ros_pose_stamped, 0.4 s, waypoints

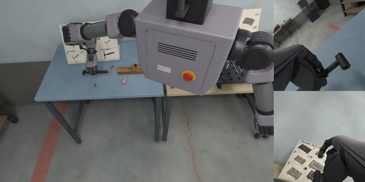R 500 -231 1036, 58 58 -57, 62 14 77, 18, tips 16 23 109, 23 69 110, 5 44 74, -11 40 66, -27 38 59. L 111 639 920, 0 0 -100, 92 38 1, 14, tips 16 -31 124, 22 -60 125, 5 -60 125, -12 -59 122, -30 -55 109. Base. Camera -523 -114 1803, 53 34 -78, 45 -89 -7
right_pose: {position: {x: 0.5004, y: -0.2307, z: 1.0360}, orientation: {x: 0.478, y: 0.747, z: 0.452, w: 0.101}}
right_gripper: {position: 0.0180}
right_thumb: {thumb_x: 0.0157, thumb_y: 0.0234, thumb_z: 0.1085}
right_index: {index_x: 0.0229, index_y: 0.0693, index_z: 0.1096}
right_middle: {middle_x: 0.0050, middle_y: 0.0435, middle_z: 0.0741}
right_ring: {ring_x: -0.0113, ring_y: 0.0400, ring_z: 0.0659}
right_little: {little_x: -0.0270, little_y: 0.0376, little_z: 0.0595}
left_pose: {position: {x: 0.1108, y: 0.6391, z: 0.9205}, orientation: {x: 0.555, y: 0.832, z: 0.003, w: 0.001}}
left_gripper: {position: 0.0144}
left_thumb: {thumb_x: 0.0160, thumb_y: -0.0307, thumb_z: 0.1237}
left_index: {index_x: 0.0216, index_y: -0.0604, index_z: 0.1254}
left_middle: {middle_x: 0.0050, middle_y: -0.0598, middle_z: 0.1250}
left_ring: {ring_x: -0.0118, ring_y: -0.0585, ring_z: 0.1216}
left_little: {little_x: -0.0298, little_y: -0.0552, little_z: 0.1093}
base: {forward: 0.0000, left: 0.0000, turn_left: 0.000}

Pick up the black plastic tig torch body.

right_pose: {position: {x: 0.5004, y: -0.2305, z: 1.0360}, orientation: {x: 0.478, y: 0.747, z: 0.452, w: 0.101}}
right_gripper: {position: 0.0181}
right_thumb: {thumb_x: 0.0150, thumb_y: 0.0233, thumb_z: 0.1079}
right_index: {index_x: 0.0225, index_y: 0.0694, index_z: 0.1097}
right_middle: {middle_x: 0.0050, middle_y: 0.0435, middle_z: 0.0742}
right_ring: {ring_x: -0.0113, ring_y: 0.0400, ring_z: 0.0653}
left_pose: {position: {x: 0.1105, y: 0.6393, z: 0.9207}, orientation: {x: 0.555, y: 0.832, z: 0.003, w: 0.001}}
left_gripper: {position: 0.0000}
left_thumb: {thumb_x: 0.0209, thumb_y: -0.0696, thumb_z: 0.1043}
left_index: {index_x: 0.0196, index_y: -0.0371, index_z: 0.1152}
left_middle: {middle_x: 0.0050, middle_y: -0.0481, middle_z: 0.1198}
left_ring: {ring_x: -0.0108, ring_y: -0.0521, ring_z: 0.1190}
left_little: {little_x: -0.0302, little_y: -0.0550, little_z: 0.1093}
base: {forward: 0.0000, left: 0.0000, turn_left: 0.076}
